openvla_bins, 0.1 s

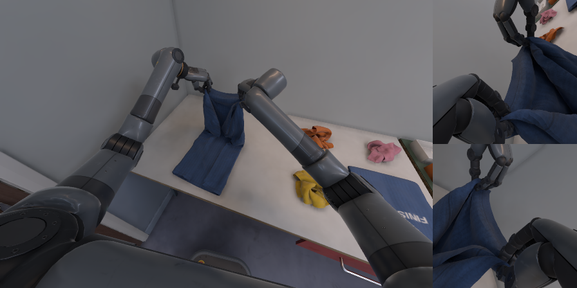R 128 -190 651, 14 33 93, -40 -84 36, 0, tips 18 45 120, 25 61 125, 6 61 126, -13 54 121. L -57 -253 704, 15 35 93, -94 34 2, 0, tips 18 -45 121, 25 -60 125, 6 -59 125, -13 -52 121. Base. Head 11 49. Camera 1451, 0 -66 -75

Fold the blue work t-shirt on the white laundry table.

122 141 122 130 128 127 0 128 128 128 128 128 128 128 128 128 128 128 128 122 140 122 131 129 127 0 128 128 128 128 128 128 128 128 128 128 128 128 128 128 128 128 128
